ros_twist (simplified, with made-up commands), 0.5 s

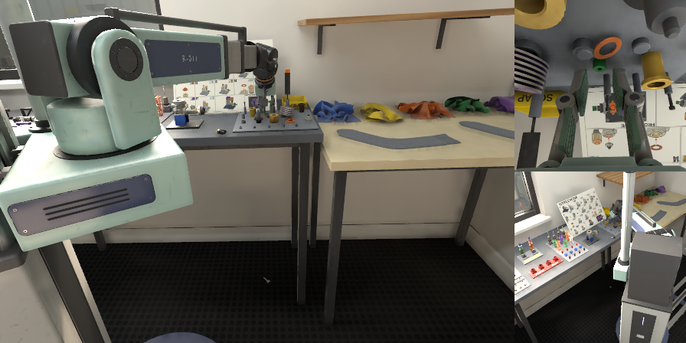R 591 446 885, 26 46 -85, -88 48 0, 27. Base. Camera 68 -543 1161, 39 81 -44, 89 -45 -5

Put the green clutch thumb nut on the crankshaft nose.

twist: {linear: {x: 0.000, y: 0.000, z: -0.010}, angular: {x: 0.00, y: 0.00, z: 0.00}}
gripper: {position: 0.000}
cmd_vel: {linear: {x: 0.000, y: 0.000}, angular: {z: 0.000}}
